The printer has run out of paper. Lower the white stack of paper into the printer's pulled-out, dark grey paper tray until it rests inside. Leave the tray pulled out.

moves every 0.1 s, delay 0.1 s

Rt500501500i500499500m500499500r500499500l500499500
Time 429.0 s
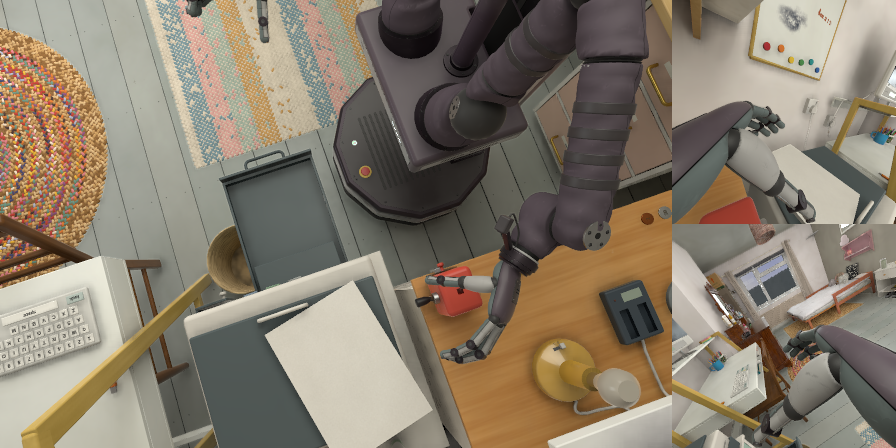C581 R452675369464540416407489535114t515476637i521609641m504609641r487610636l472611618e556639471 L544696240419552472488531594114t515524637i521391641m504391641r487390636l472389618e593634357

R503502496500498502500t500511502i500488500m500488500r500488500l501490503 L494501499499501499500
R507507491501496504500t500512502l501489502 L485503496497502497500
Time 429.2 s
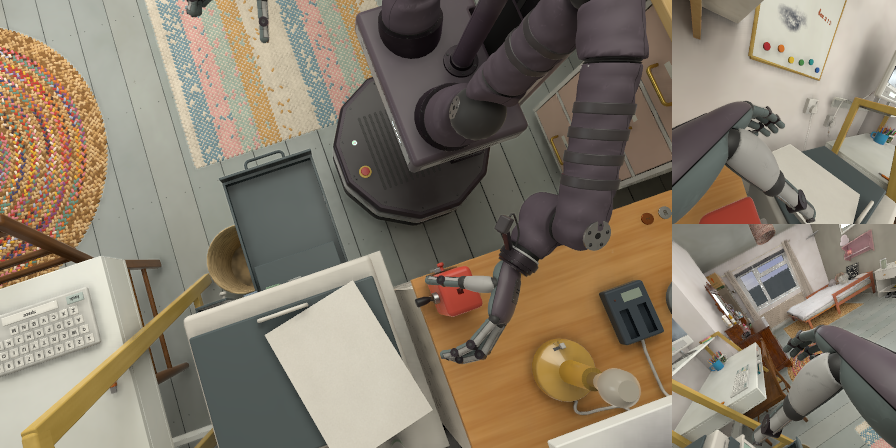C581 R452675369464540416407489534112t515479638i521606641m504606641r487606636l472607619e556639471 L544696240419552472488531594114t515524637i521391641m504391641r487390636l472389618e593634357

R513513482503493508500t500516501i500489500m500488500r500488500l500485501 L471506492495504494500
R518518475504490512500t500514500i500488500m500488500r500488500l500488500 L460509487494506491500
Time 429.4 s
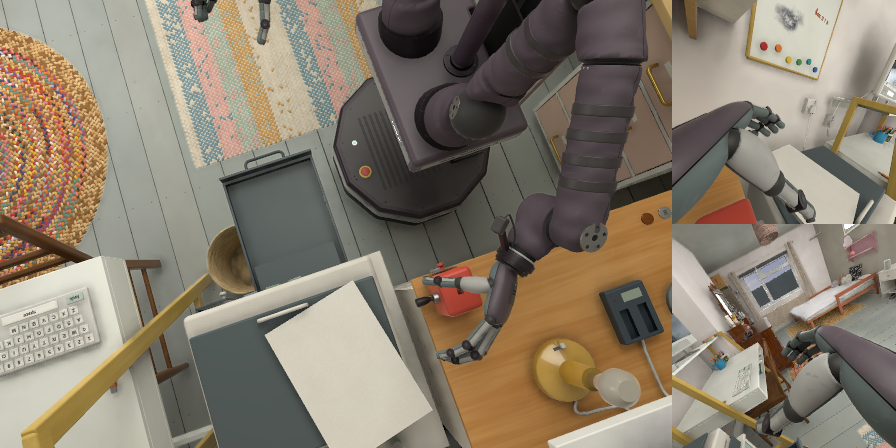C581 R454677366465540415406485531093t515489640i521597641m504597641r487598636l473598621e556639470 L540697239420554472490534594114t515524637i521391641m504391641r487390636l472389618e593634355

R522521468504488515500t500512500i500488500m500488500r500488500l500489500 L450511485492508489500
R526523463504486517500t500512500i500488500m500488500r500488500l500488500 L442512483491509488500
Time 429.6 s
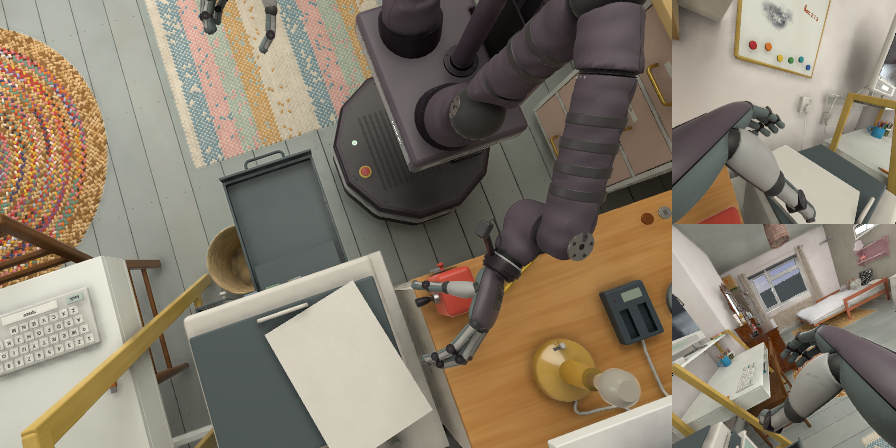C581 R456680363467540415406480527079t515497639i521591641m504591641r488591636l473591621e555638470 L535698238422556473494536593114t515524637i521391641m504391641r487390636l472389618e593634353

R528524459504484519500t500511500i500488500m500488500r500488500l500488500 L437514482489509487500
R530525457504483520500t500510500i500488500m500488500r500488500l500488500 L434514480489510486500
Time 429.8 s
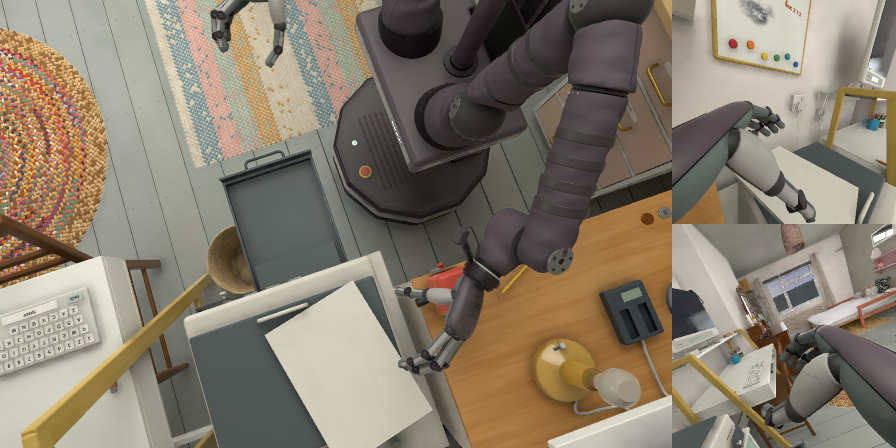C581 R461685356471539413407468517061t515505640i521581641m504581641r488582636l473581621e547637468 L523701234425561474504543590114t515524637i521391641m504391641r487390636l472389618e591633343

R531525457504483520500t500507500i500488500m500488500r500488500l500488500 L433515480489510486500
R532526457505483520500t500505500i500488500m500488500r500488500l500488500 L432514480489510486500
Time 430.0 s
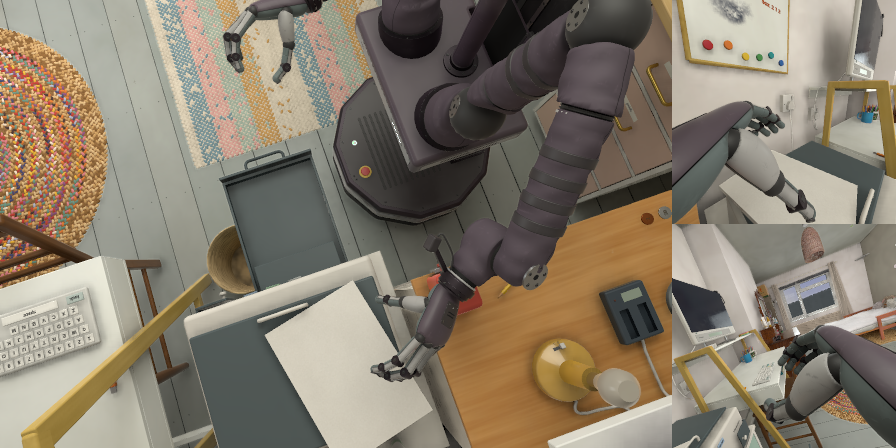C581 R466689348475539411410457507047t515511640i521573641m504573641r488574636l473574621e540636465 L513704231429566475513547587114t515524637i521391641m504391640r487390636l472389618e589633334

R532526457505483520500t500504500i500489500m500489500r500489500l500495500 L433514480488510486500
R531527458505483520500t500505500i500494500m500495500r500495500l500496500 L433514480488510486500
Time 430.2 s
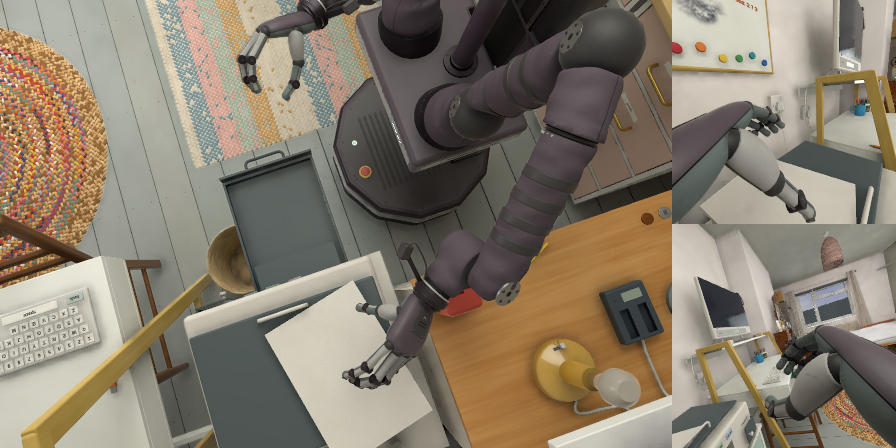C581 R472693341479539410415447497037t515514640i521565641m504566641r487566636l473567621e533635459 L502706228433570474521551583114t515524637i521391641m504391640r487390636l472389618e586634326

R531527458505483519500t500506500i500497500m500497500r500497500 L433514479488510486500
R531527458505483519500t500499500i500498500m500498500 L434515478488510486500
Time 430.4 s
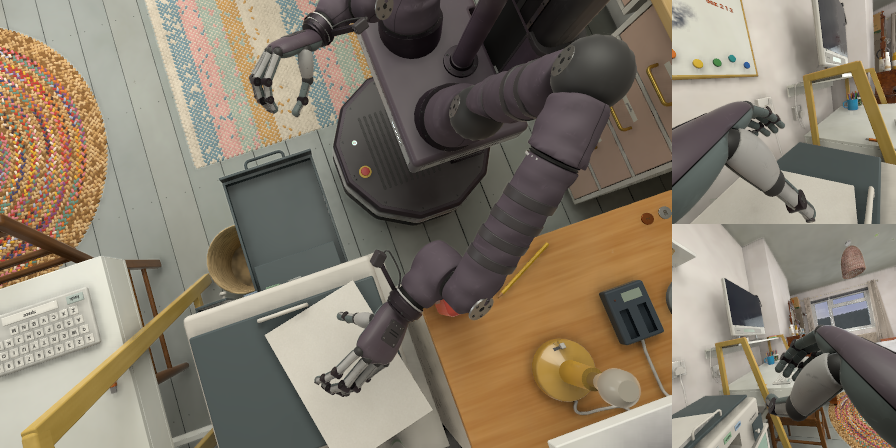C581 R476698334483540410422438488031t515517640i521563641m504564641r488564636l473566621e525635453 L491709224437573474530554578114t515524637i521391641m504391640r487390636l472389618e583636317

R531527458505483519500t501512497i499491497m500495498 L434515478488510486500
R531527459505483519500t500504499i500498499m500499499 L434515478488510486500
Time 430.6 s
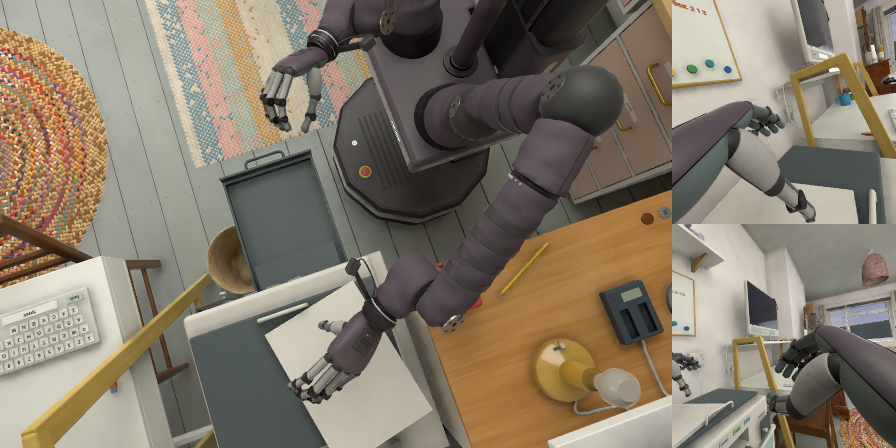C581 R482702327487541410431431479027t516519639i521560640m504561640r488563636l473566621e518635446 L481712220441576472539556573114t515524637i521391641m504391640r487390636l472389618e580639308

R531526459504483519500t501517497i500494498m500497499 L434514478489510486500
R531526459504483520500t499498502i501505502m500502501 L436515478489510486500
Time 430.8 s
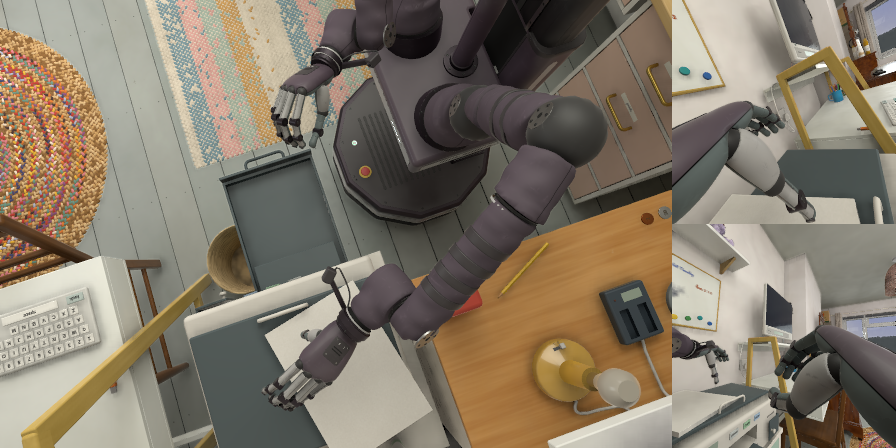C581 R487707320491543410441425470019t516526638i521558639m504561639r488563636l473566621e512637439 L470715217446579471548557567114t515524637i521391641m504391640r487390636l472389618e575644300

R530526459505483520500m500502501 L440516479489510487500
R530526458505483520500t499492502 L446520482490509488500e459529467
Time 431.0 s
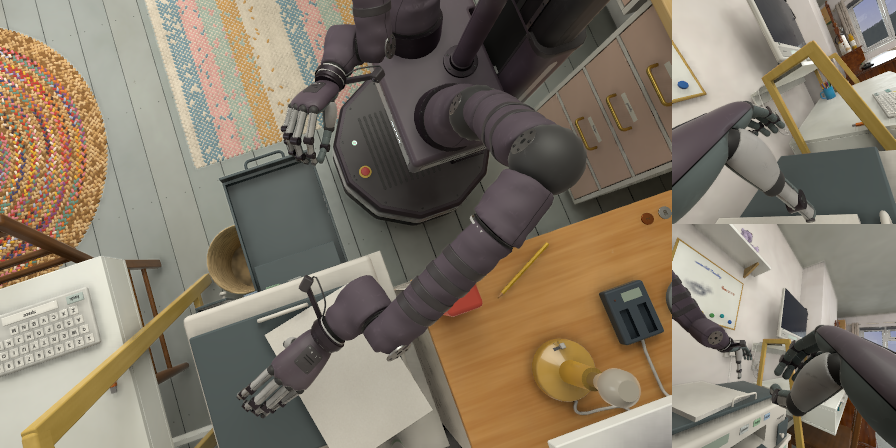C581 R490710315493544410449421465018t516527639i521559640m504561640r488563636l473566621e509638435 L463717214449581470554557562114t515524637i521391641m504391640r487390636l472389618e573646296

R531526459505483519500i500502500 L457524485491507491500e461525476
R531526459505483519500 L470528490493504493500
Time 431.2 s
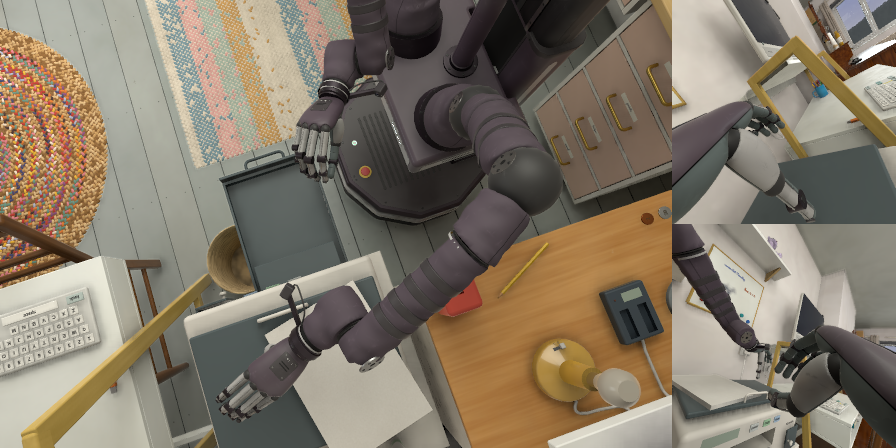C581 R496715306498547412465417457025t515522640i521562641m504562640r488563636l473566621e502642425 L452721210454583468562556555114t515524637i521391641m504391640r487390636l472389618e563653288

R531525459505483519500 L482530493
R529525461505484519500 L491527497498501498500e475508498
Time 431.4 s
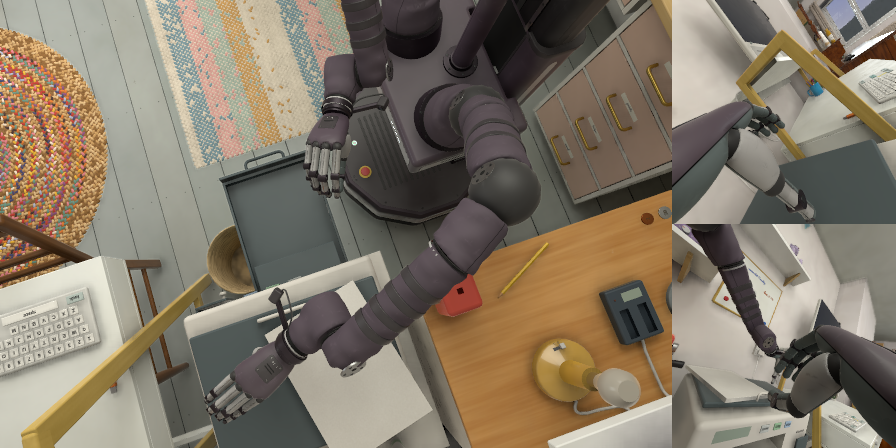C581 R501720300501549413478415452026t515521640i521562641m504562640r488563636l473566621e499645418 L449727209456583466564556552114t515524637i521391641m504391640r487390636l472389618e558656286

R527522465504485517500 L497520499e482505500
R523519471504488514500 L500511500
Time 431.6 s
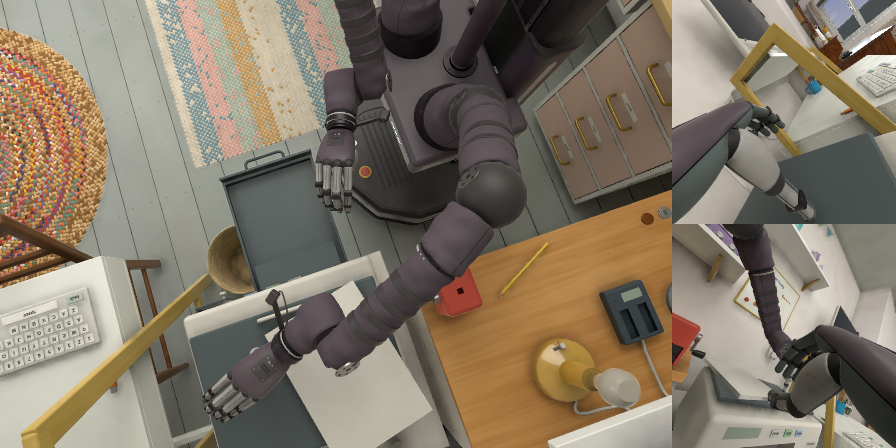C581 R506724293503552415491415448026t515521640i521563641m504562640r488563636l473566621e498648412 L448731208456583466565556552114t515524637i521391641m504391640r487390636l472389618e555657286

R517513479503491510500 L501504501
R510507488
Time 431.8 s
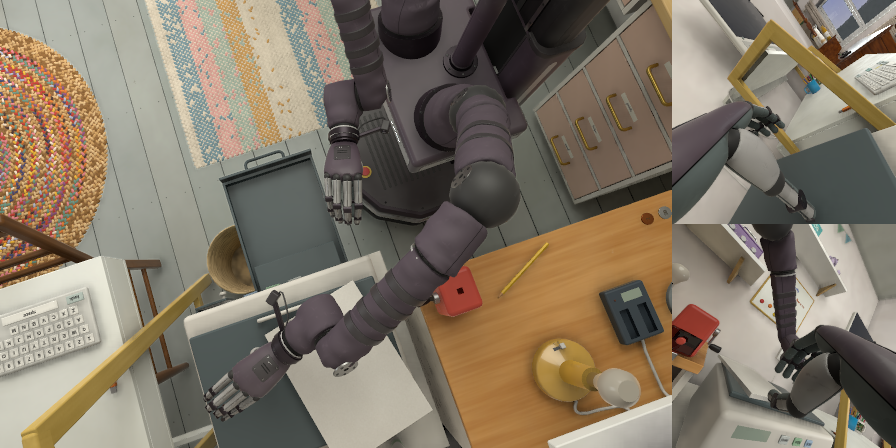C581 R509727289505554416500416446026t515521640i521563641m504562640r488563636l473566621e497650408 L448732208456583466565556552114t515524637i521391641m504391640r487390636l472389618e554657286

hold
hold
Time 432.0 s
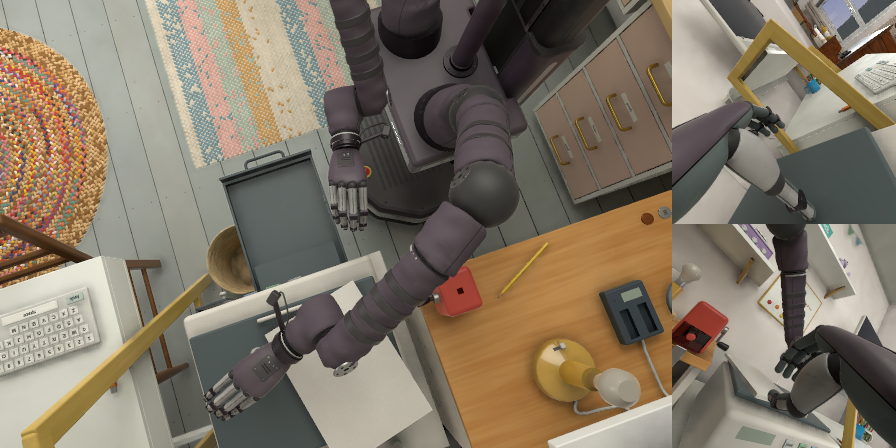C581 R510728288505555417503416445026t515521640i521563641m504562640r488563636l473566621e497650407 L448732208456583466565556552114t515524637i521391641m504391640r487390636l472389618e554657286

hold
hold
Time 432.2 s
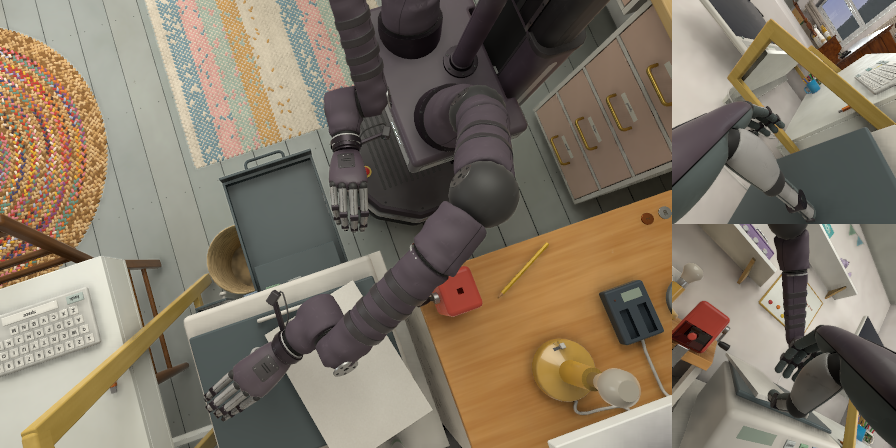C581 R510728288505555417503416445026t515521640i521563641m504562640r488563636l473566621e497650407 L448732208456583466565556552114t515524637i521391641m504391640r487390636l472389618e554657286

hold
R501498502 L501498502
hold
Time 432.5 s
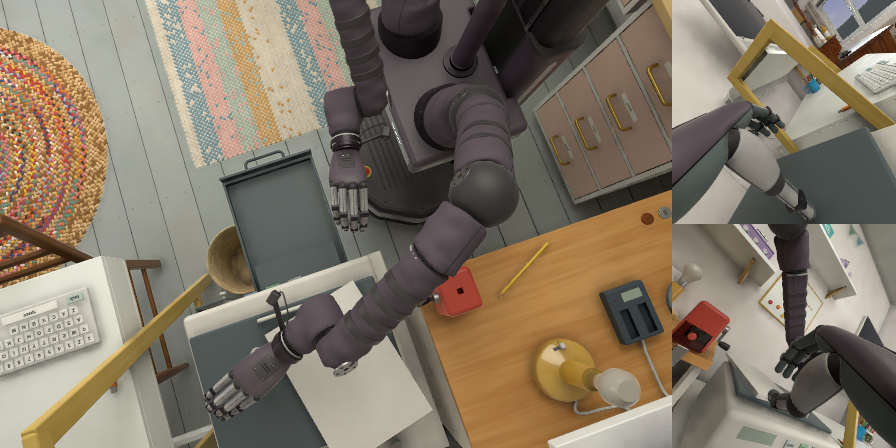C581 R510728288505555417503416445026t515521640i521563641m504562640r488563636l473566621e497650407 L448732208456583466565556552114t515524637i521391641m504391640r487390636l472389618e554657286

L501498503
R501498502
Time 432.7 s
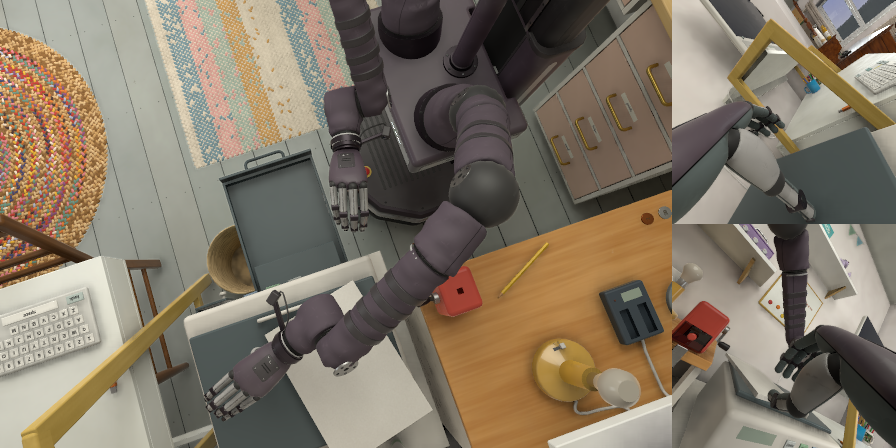C581 R510728288505555416503416445026t515521640i521563641m504562640r488563636l473566621e497650407 L448732208456583466565556552114t515524637i521391641m504391640r487390636l472389618e554657286

hold
hold
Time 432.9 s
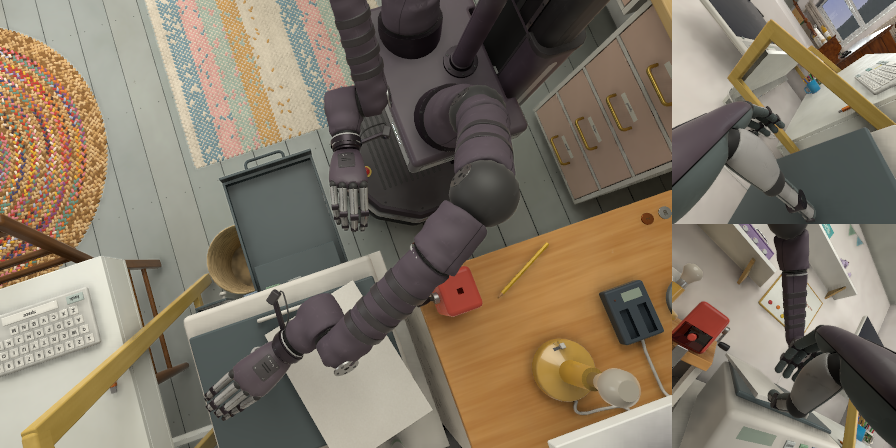C581 R510727288505555416503416445026t515521640i521563641m504562640r488563636l473566621e497650407 L448732209456583466565556552114t515524637i521391641m504391640r487390636l472389618e554656286

hold
L502501501
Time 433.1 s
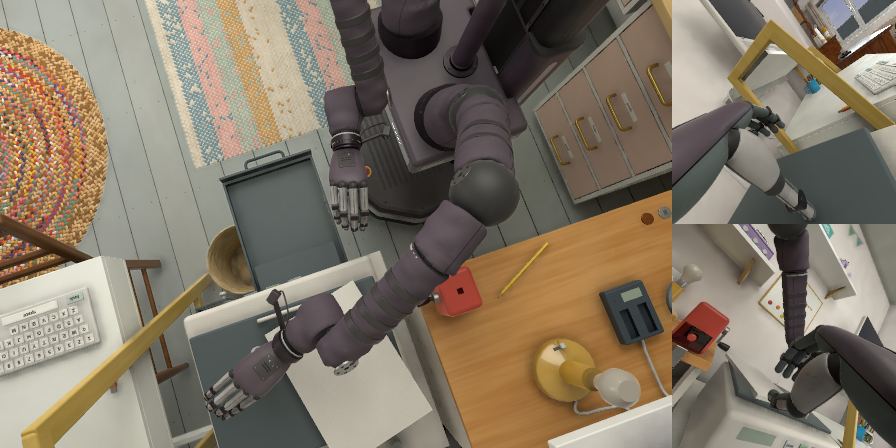C581 R510727288505555416503416445026t515521640i521563641m504562640r488563636l473566621e497650408 L448732209456583466565556552114t515524637i521391641m504391640r487390636l472389618e554656286

L503504502499500500500
L507507503
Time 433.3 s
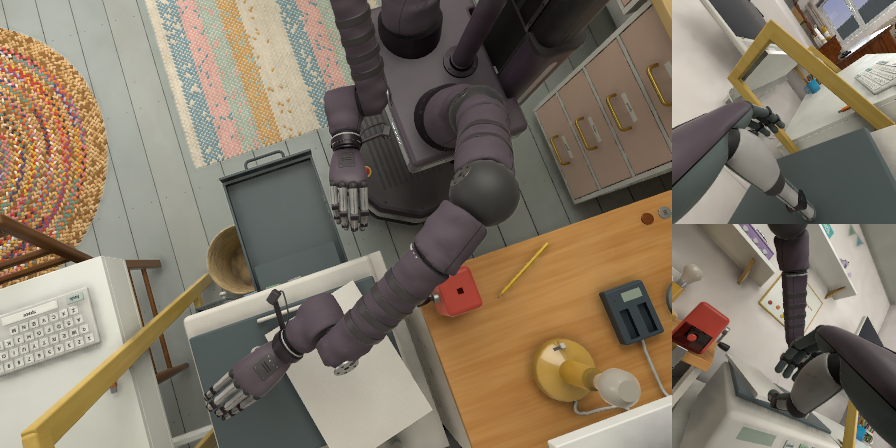C581 R510727288505555417503416445026t515521640i521563641m504562640r488563636l473566621e497650408 L448732209456583466565556552114t515524637i521391641m504391640r487390636l472389618e554656287

L511507505
L518504506
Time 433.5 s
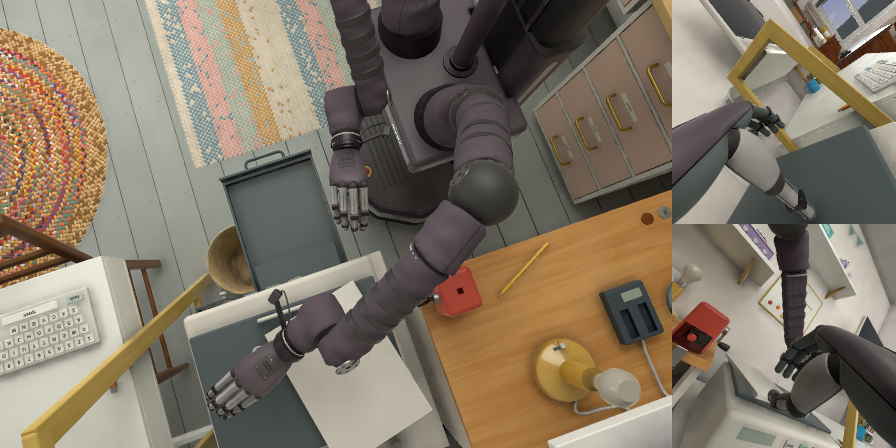C581 R510727288505555417503416445026t515521640i521563641m504562640r488563636l473566621e497650408 L449734209456583465565556551114t515524637i521391641m504391640r487390636l472389618e554656287

L524502509
L531500511
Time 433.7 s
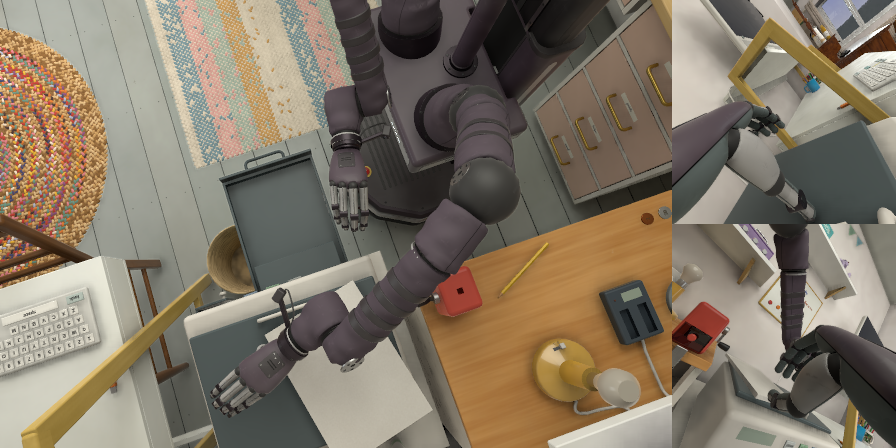C581 R510727288505555417503416445026t515521640i521563641m504562640r488563636l473566621e497650408 L452735210456583465565556551114t515524637i521391641m504391640r487390636l472389618e555655288

L536500513
L539500513
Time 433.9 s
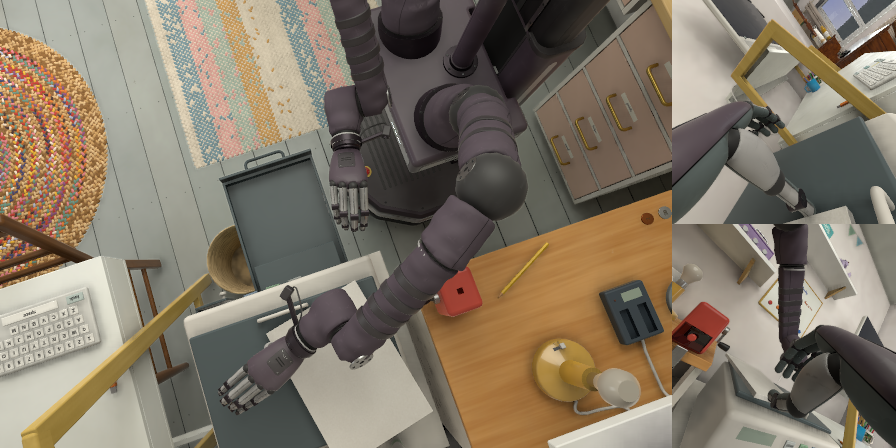C581 R510727288505555417503416445026t515521640i521563641m504562640r488563636l473566621e497650408 L456735211456583465565556551114t516522638i521391641m504391640r487390636l472389618e558652290

L538499513t499503499
L533499512t498504498
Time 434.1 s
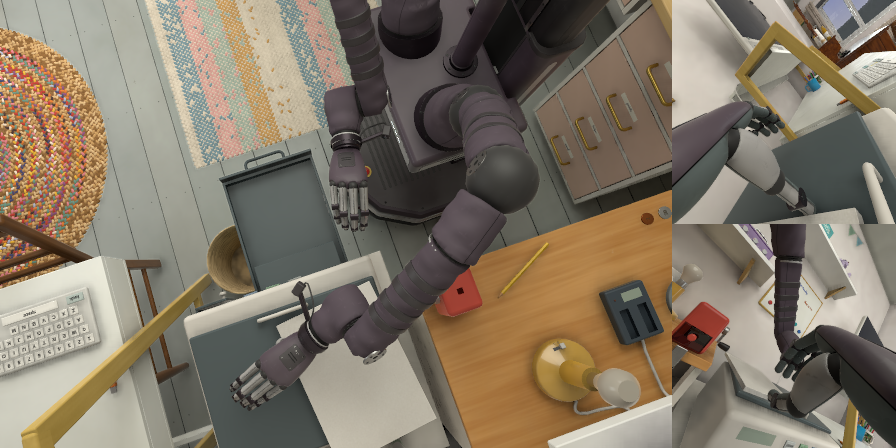C581 R510727288505555417503416445026t515521640i521563641m504562640r488563636l473566621e497650408 L463735213456583465565556551114t516522638i521391641m504391640r487390636l472389618e562650292

L527497509
L519492507t498504498
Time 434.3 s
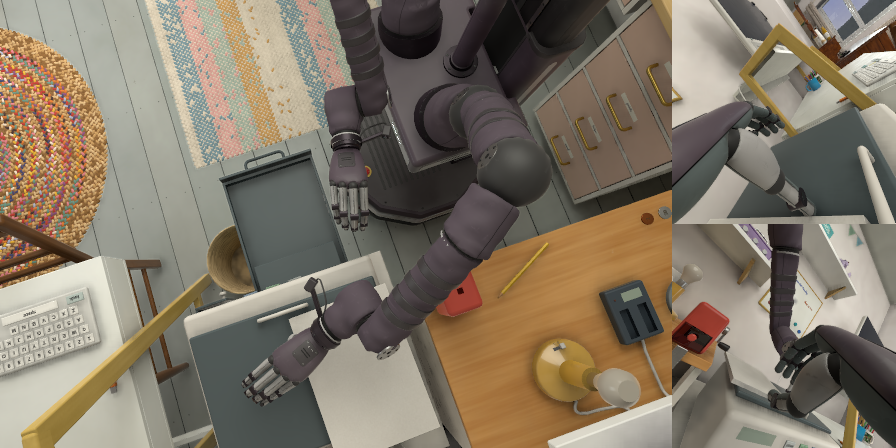C581 R510727288505555417503416445026t515521640i521563641m504562640r488563636l473566621e497650408 L468735215456583465565556551114t516524638i521391641m504391640r487390636l472389618e564648294

L511484505
L506473504
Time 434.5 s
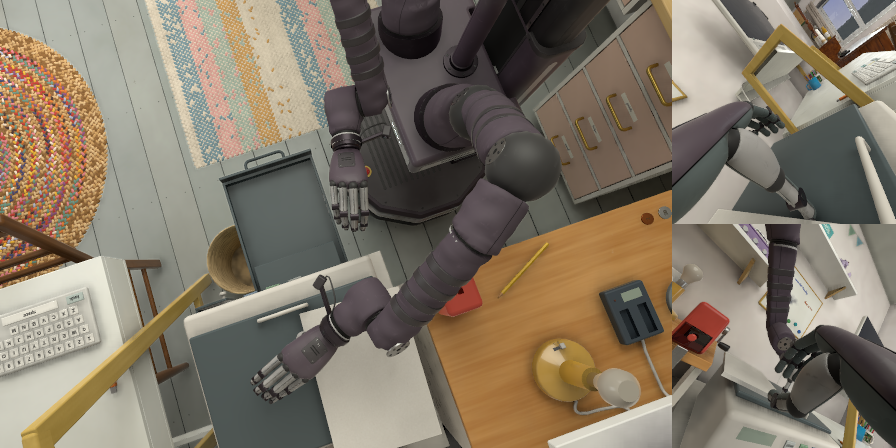C581 R510727288505555417503416445026t515521640i521563641m504562640r488563636l473566621e497650408 L471734215456583465565556551114t515525637i521391641m504391640r487390636l472389618e566647295

L506465503
L514460504499500501500t500499501
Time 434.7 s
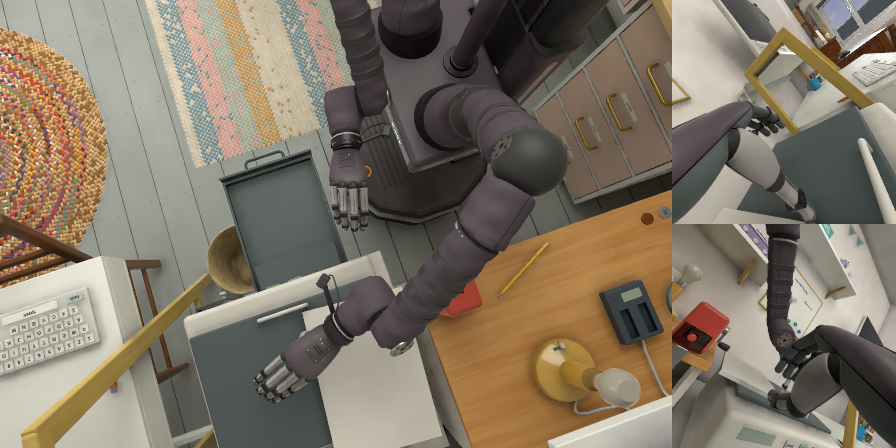C581 R510727288505555417503416445026t515521640i521563641m504562640r488563636l473566621e497650408 L472730216456583465565556551114t514527636i521391641m504391640r487390636l472389618e568645297

R501499501 L526459506t501498501
R504501497 L542463510498501502500
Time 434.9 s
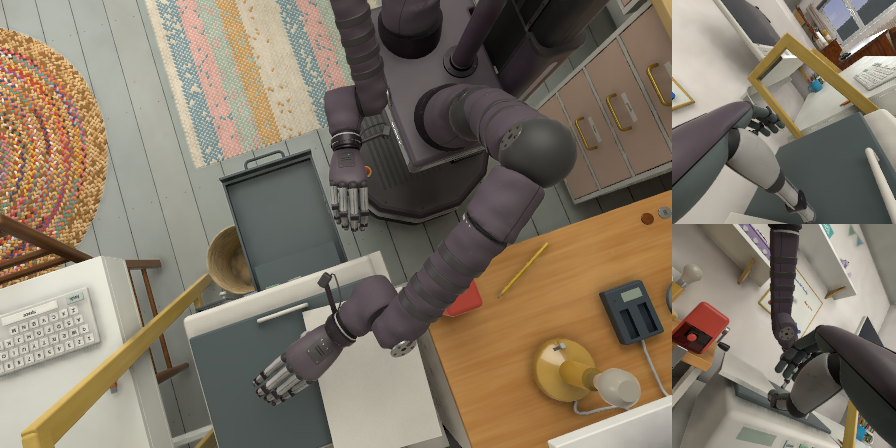C581 R510727288505555417503416445026t515521640i521563641m504562640r488563636l473566621e497650408 L473725216456583465565556551114t514526636i521391641m504391640r487390636l472389618e570644299

R507504492 L555466513498501503500
R512507485 L564470515498501503500
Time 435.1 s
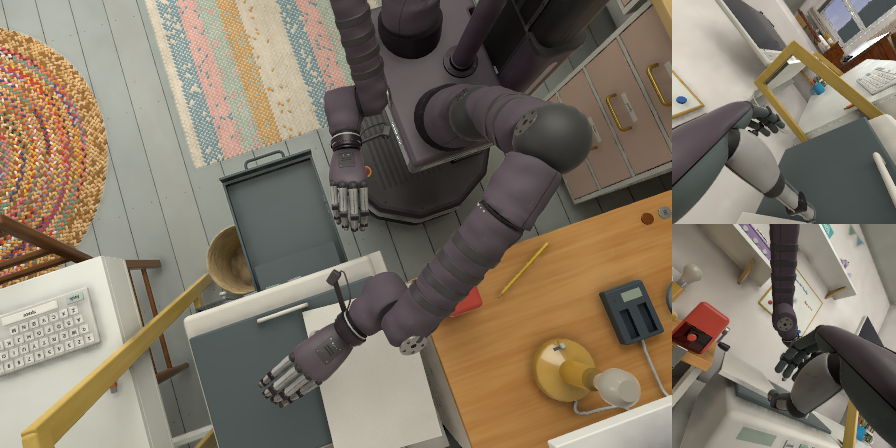C581 R511728287505555417503416445026t515521640i521563641m504562640r488563636l473566621e497650406 L480717217455581464564558550114t515525637i521391641m504391640r487390636l472389618e578640306

R515509479 L568471517498501503500
R518511475 L571472517498501503500e534488547
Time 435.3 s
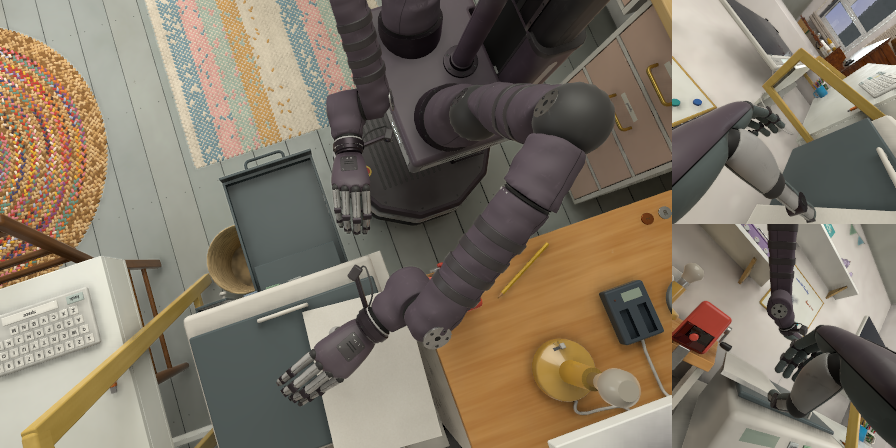C581 R512729285505555417503416445026t515521640i521563641m504562640r488563636l473566621e497652403 L491713220453580463563560549114t515525637i521391641m504391640r487390636l472389618e584638313

R520512472499500501500 L571473518498501503500e530490548
R520513471 L572473518498501503500
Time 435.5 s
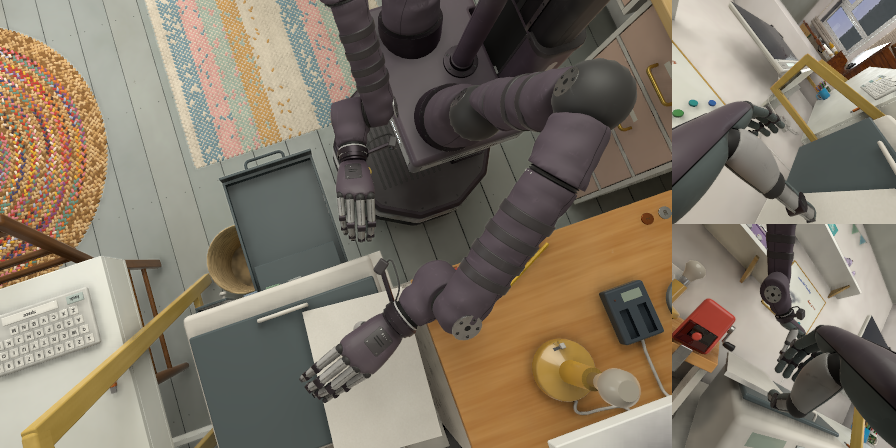C581 R515731280505555417503416445026t515521640i521563641m504562640r488563636l473566621e498654398 L502708222451579462562562548114t515525637i521391641m504391640r487390636l472389618e589636321

R521513470 L571473518498501503500
R521514471 L572472517498501503500
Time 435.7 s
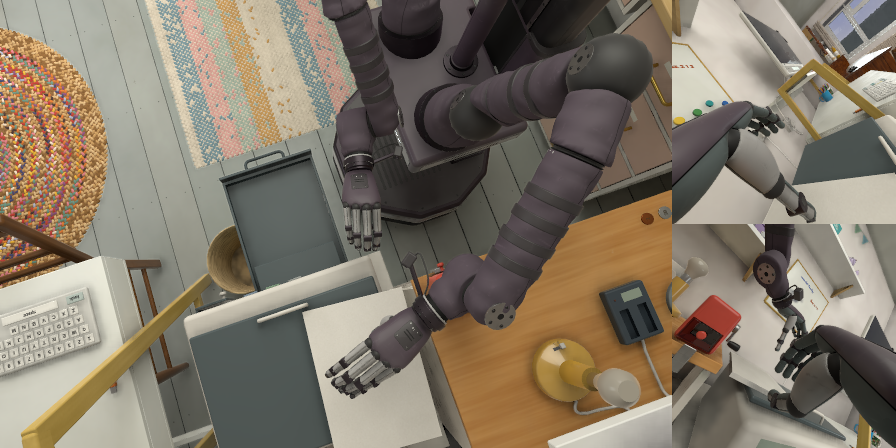C581 R518733275505554416503416446026t515521640i521563641m504562640r488563636l473566621e499657393 L513704224450577461561564547114t515525637i521391641m504391640r487390636l472389618e594635328

R520514471 L572473517498501503500
R518514472 L572472517497501503500
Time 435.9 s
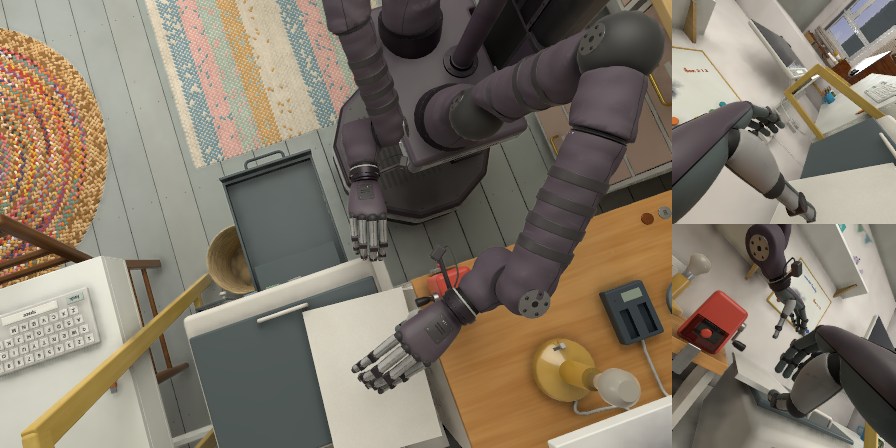C581 R522735270505554416504416446026t515521640i521563641m504562640r488563636l473566621e500660388 L524699227448576460560565546114t515525637i521391641m504391640r487390636l472389618e597635336

R515515473 L571473517497501503500
R511515475 L569473517498501503500e507502531
